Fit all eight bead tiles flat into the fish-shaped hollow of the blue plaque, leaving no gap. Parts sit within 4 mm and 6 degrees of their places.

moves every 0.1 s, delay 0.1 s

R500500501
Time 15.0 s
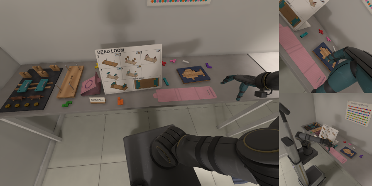C555 R605604321500600500475500597081t513490603i518589604m503590605e555552246

R500497501
R500490501e500491500
R499481501e500482500
R499472501e499474500
R499469501e499472501
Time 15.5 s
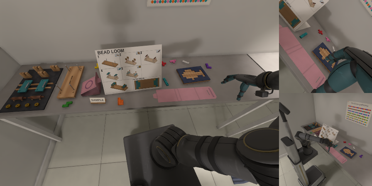C555 R605602321500600500475500597081t513490603i518589604m503590605e555551246

R500469501e500472501
R500471501e500472500
R500477501e501472499
R500486501e501480499
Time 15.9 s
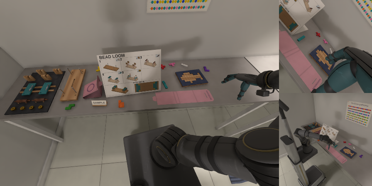C554 R607600329500600500475500597081t513490603i518589604m503590605e556550255

hold
hold
hold
hold
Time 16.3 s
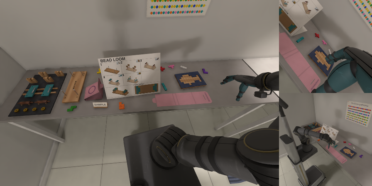C555 R607606327500600500476500597081t513490603i518589604m503590605e556554253

B505496497
B514487491
B526477483
B535467477
B543461472
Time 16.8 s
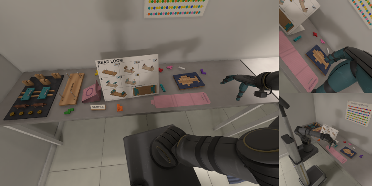C555 R609603329500600500476500597081t513490603i518589604m503590605e559552255

B547456470
B549455468
B547456469
B542461472
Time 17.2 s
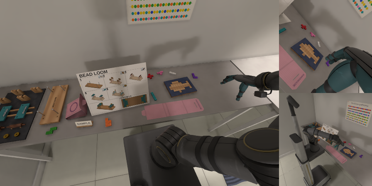C554 R607604332500600500476500597081t513490603i518589604m503590605e556552258

R499499500 B535467477
B526476483
B515486490
hold
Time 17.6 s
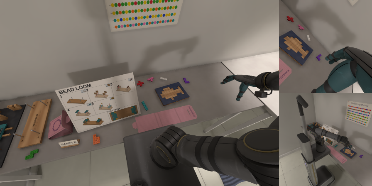C554 R609603328500600500476500597081t513490603i518589604m503590605e558551254

hold
hold
hold
hold
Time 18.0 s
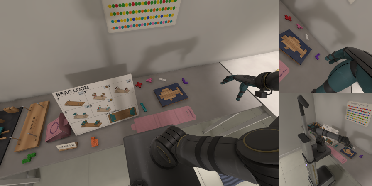C554 R607604330500600500474500597081t513490603i518589604m503590605e558553255

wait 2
Rm500499500
Ri498500500m500487500
Ri497500500m500460488
Ri496500500m501453471
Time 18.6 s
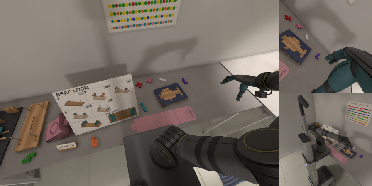C555 R608604330500600500475500597081t513490603i518589604m503587605e557552255

Rm502462460
Ri498500500m502482467
hold
Rm500499494
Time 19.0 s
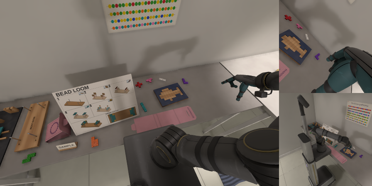C555 R608604330500600500475500597061t513490603i514589604m505538569e557552255

hold
R498501503
R494503505500501500500
R486507511500502500500t500505501i499495501
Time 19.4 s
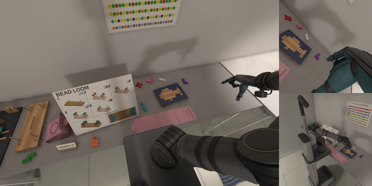C555 R607604330500600500475500597061t513489603i513589604m505537563e557552255

R476512519500503500500t500509500i499490499
R465518528500505500500t500512496i500489496
R455524538500507500500t500513489i500488489
R449529546500510500500t500512487i500489488
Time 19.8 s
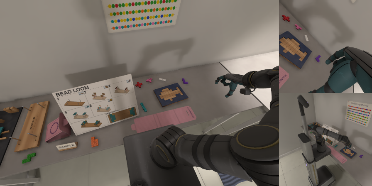C554 R599609336500600500478500598044t513500602i513577602m505537563e554551256

R446533552500512500500t500510490i500490491
R446535555500513500500t501511495i501490496
R448536558500514500500t501511498i501491499
R453535556500513501500t501506499i501495499
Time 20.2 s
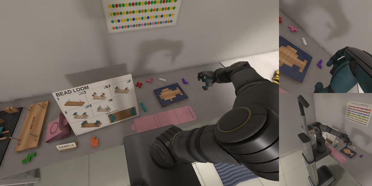C555 R583618352500600500492501600025t513513591i513564592m505537563e548547263

R461530551500512500500i501495500e446496568
R469525545501510499500e440504566
R473524544501510499500e445511561
R472530550501511500500t500501500i500499500e455520559
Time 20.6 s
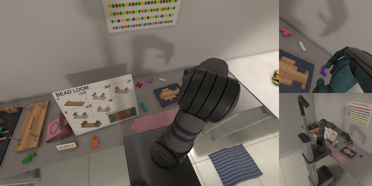C555 R570628368500600499505501600017t514518590i514558592m505537563e533545283

R470535559501513500500t500503500e460528561
R469541565501514500500t499501500i500497499m500500499e462537562
R470544567501514500500t500499500i500500499
R473546567501513500500t500501500i500501500
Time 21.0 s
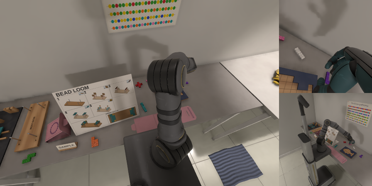C555 R561639386501600499519501598015t514520590i514557591m505537562e519553303

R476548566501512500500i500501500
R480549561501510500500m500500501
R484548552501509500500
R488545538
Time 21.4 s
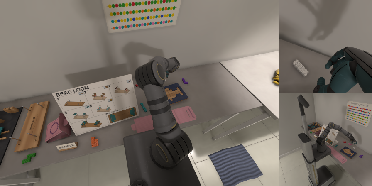C555 R554655406501600499532501595014t514521590i514558591m505537562e510571321

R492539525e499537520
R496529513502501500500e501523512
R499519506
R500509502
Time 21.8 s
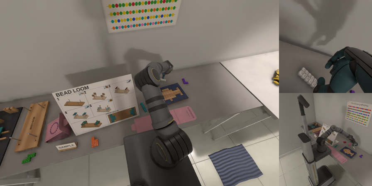C555 R552668414500600499536500593014t514521590i514558591m505537563e509584329

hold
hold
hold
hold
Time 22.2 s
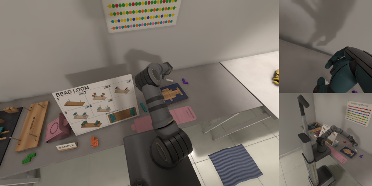C555 R552670415500600500536500593014t514521590i514558591m505537563e510586330

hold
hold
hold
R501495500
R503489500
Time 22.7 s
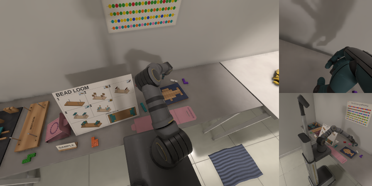C555 R552669415500600500536500593014t514521590i514558591m505537563e510586330

R513481499
R526477497
R543482495500499500500
R553492493
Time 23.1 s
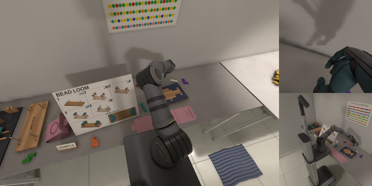C555 R556664414500600500536500593014t514521590i514558591m505537563e511583329

R550507494
R539517495
R523520498
R511518499e509511506
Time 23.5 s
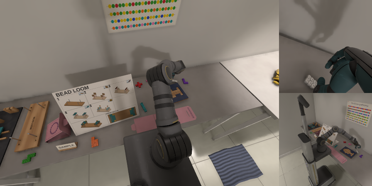C555 R571666413500600500535500594014t514521590i514558591m505537563e521582331

R504512500
R500505500500500500500
hold
R500500500
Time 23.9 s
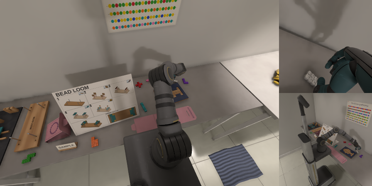C555 R573669412500600500535500594014t514521590i514558591m505537563e524585333

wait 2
R501508500
R502516500
R502523499
R503525499
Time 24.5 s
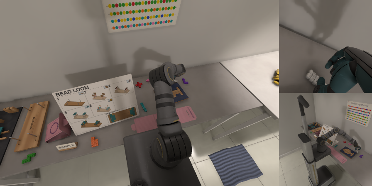C555 R573672412500600500535500594014t514521590i514558591m505537563e524586333

R501522499
R501518500
R500512501
R500508500t500502500i500498500
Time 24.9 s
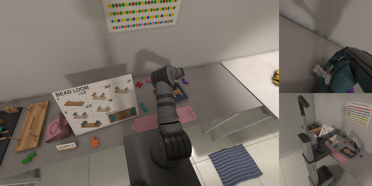C555 R573679412500600500535500594014t514521590i514558591m505537563e526589335

Rt500505500i500495500
R501501500500501500500
Ri501495500
R500500500500500500500t501500500i500499500
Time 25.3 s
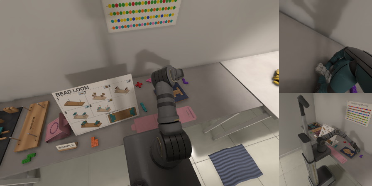C555 R573681412500600500535500594009t514524591i515554592m505537563e527590335

R500500500500499500500t500500499i500498499m500500499
Rt501503498i501495498m500500497
Rt500506497i501493497
Rm500500497
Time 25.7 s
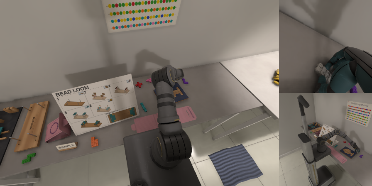C555 R573681412500600500535500594008t514524590i515553591m505537561e527590335

R500499500t501508497i501493497m500500497
hold
Rm500500497
R500499500
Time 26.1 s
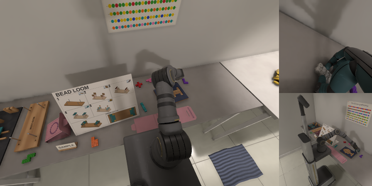C555 R573681412500600500534500594007t515525590i515553591m505537558e527590335

R500494500
R500488500500499500500m500500498
R500479500500495500500
R500472499500489500500
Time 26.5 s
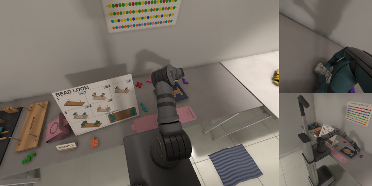C555 R573679412500600500534500594007t515525590i515553591m505537555e527589335

R498468495500477500500i501492497m500501498e511479493
R497468492500466500500
R495472487500457500500
R493478483500453500500
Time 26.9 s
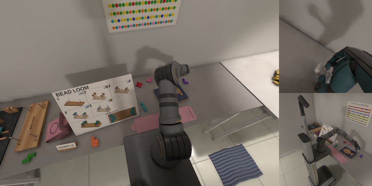C555 R573669411500600500509500600008t515525590i515552592m505538553e529583333

R492483480500451501500
R491488478500451501500
R491492477499451501500
R490495477499451500500e518510503
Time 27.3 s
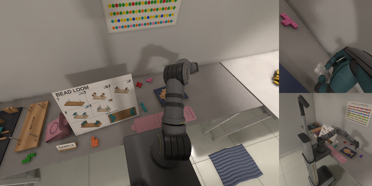C555 R570664405500600500457500590008t515525590i515552592m505538553e538579331

R490497477499451500500e516514505
R490498476500451500500e513516506
R490499476500451501500
R489500476500451501500
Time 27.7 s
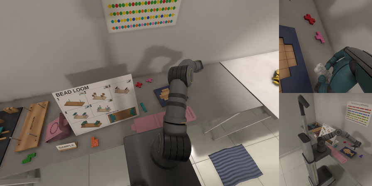C555 R567663397501600500416501554008t515525590i515552592m505538553e543583331

R489502475499451501500
R489503474499452500500
R489505473499454500500
R489508474500458500500
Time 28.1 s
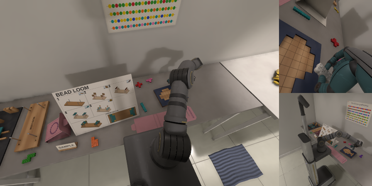C555 R563663389500600500400500503008t515525590i515552592m505538553e546588333

R490513477500468500500
R492519481500479500500t500507498i502492496
R494520487499489500500
R497517493e495508503
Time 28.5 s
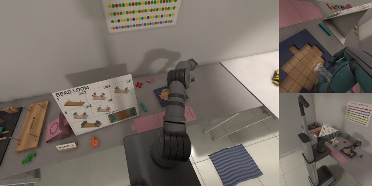C555 R560668382500600500405500468008t515525590i515552592m505538553e544589334

R499511498
hold
hold
hold
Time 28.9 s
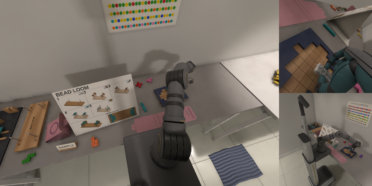C555 R560671381500600500406500466008t514525591i516552592m505538553e543591335

hold
R500505499500503501500
R499510499501505503500
R499512499501506503500
R500510499
R500508500
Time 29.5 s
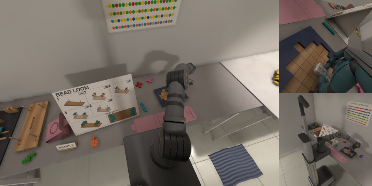C555 R559674380498600500405498470008t514525591i516552592m505538553e543592335

R500507500500500500500
R500506500
R500505500
R501503501
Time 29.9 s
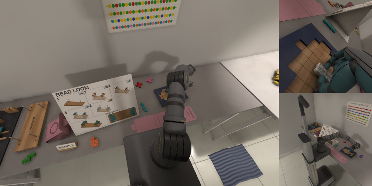C555 R559676380497600500404498471008t514525591i516552592m505538553e544594335

Rt501505498i500494497
Rt500502499i500498499
Rt500499500i500501500
Rt500499500
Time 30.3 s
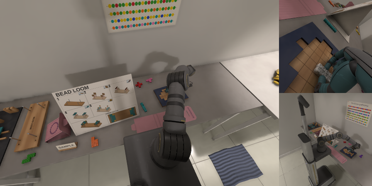C555 R560677380497600500404498471008t514525591i515552592m505538553e544594335

Rt500497500i501502500
Rt500498500i500501500
Ri500501500
Ri499502500m500499502
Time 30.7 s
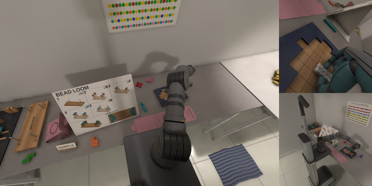C555 R560677380497600500404498471012t514522591i516554592m505538553e544594335

Rt500501500m500500505
Rm500500505
Rm500500505
Rm500500504
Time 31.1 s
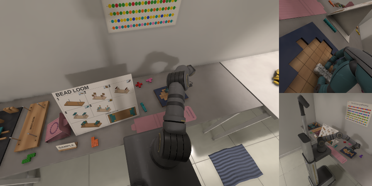C555 R560677380497600500404498471012t514523591i515556592m505537557e544594335

Rm500499504
R500497500
R500492500
R502483501500504500500t500498500i499501500
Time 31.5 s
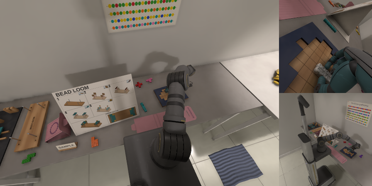C555 R560677381497600500404498471011t514523591i515556592m505536562e544594335

R506472503500510500500
R514469508500520500500
R525472515500532500500
R533480520499541499500e515492494
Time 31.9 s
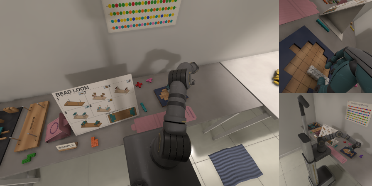C555 R562669382498600501401498483013t514521591i514557592m505536562e545590334

R538487523499547499500e514494494
R538492522499549499500e511494495
R537496522500550500500e508493495
R537498521500550500500
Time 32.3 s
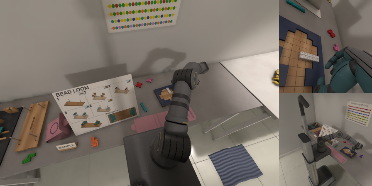C555 R574665389499600500406499534013t514521591i514557592m505536562e549587332

R537499521500550500500
R537500522500550499500
R538501522500550499500
R539503523500549499500
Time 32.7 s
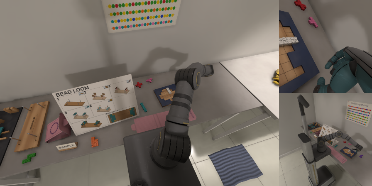C555 R586665396499600500438499579013t514521591i514557592m505536562e551586331

R539505523500546500500
R537511522500539500500e499519507
R532517519500528499500e506524507
R523521514500517499500e507526506
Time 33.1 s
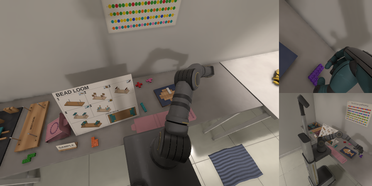C555 R598667403499600500483500599013t514521591i514557592m505536562e551587331

R513520509
R506515504
hold
hold
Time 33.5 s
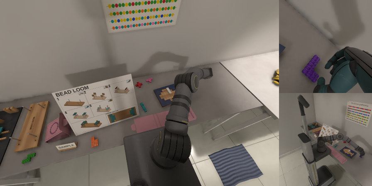C555 R603673406500600500494500600013t514521591i514557592m505536562e553594333

R499501500
hold
hold
hold
hold
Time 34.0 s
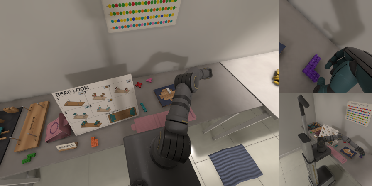C555 R603673406500600500494500600013t514521591i514557592m505536562e553595333

R499508500
R499517500
R499522500
R500519500
R500513500
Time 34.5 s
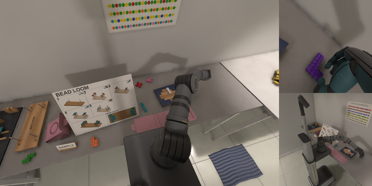C555 R603677406500600500493500600013t514521591i514557592m505536562e554597333

R500507500t501503500i501497500
Rt501505500i501494500
R500501500500501500500
Ri500494500
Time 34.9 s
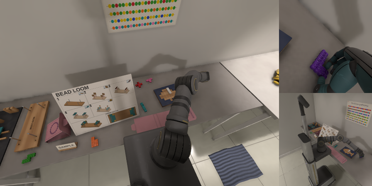C555 R603681406500600500494500600010t514523591i515555592m505536562e555599333

R500500500500500500500t500499499i500498498
Rt500502498i501496497m500500499
Rt500506497i501493496m500500497
Rt500507497
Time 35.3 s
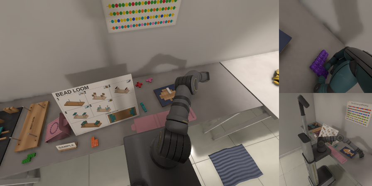C555 R603681406500600500494500600009t515523590i515552591m505536562e555599333

Rt500508497i501492497m500500497
Rt501508497m500500497
hold
R500497500m500500497
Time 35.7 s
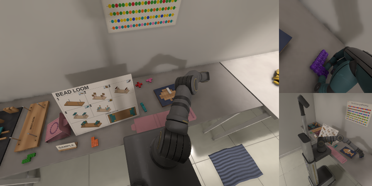C555 R603681406500600500494500600007t514525590i515552592m505536558e555599333

R500492500
R499483500500503500500
R497472499500508500500m500500498
R492466498500518500500
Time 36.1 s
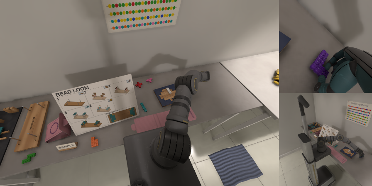C555 R603679406500600500494500600007t515525590i515552592m505536555e554598333

R484466494500529500500e456460499
R476471490500539500500m500501499e442461498
R470478487499546500500
R469485486499549500500
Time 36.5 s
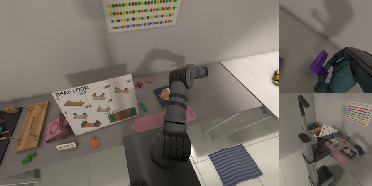C555 R599669405500600500520500598007t515525590i515552592m505537554e543586333

R468490486499550500500
R469493487500549499500
R470494488500549499500
R471495489500550499500e435556496
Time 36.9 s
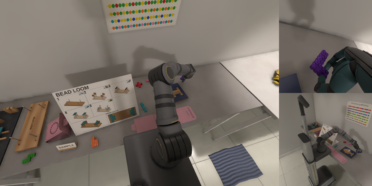C555 R589665400499600499568501573008t515525590i515552592m505537553e520584332

R471495489500550499500e450558495
R471497489499550498500
R471498488499550498500
R471500488499550499500
